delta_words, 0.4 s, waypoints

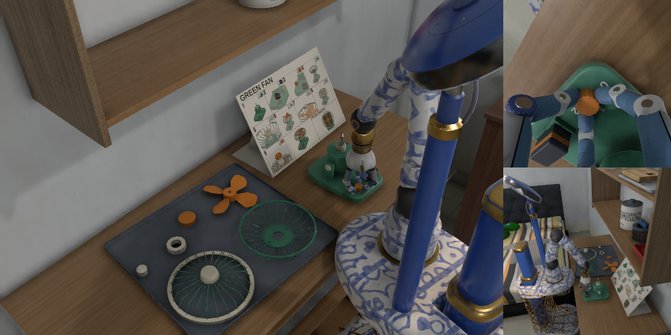R 288 1148 1230, 3 100 -3, -83 4 55, 19, tips 0 -17 145, 17 9 145, -15 7 145. Base. Camera 1190, -3 65 76, 100 4 0

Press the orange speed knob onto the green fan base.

R up 6 tipaway 0 open 5t500496499i503502499m497502499 B500500500
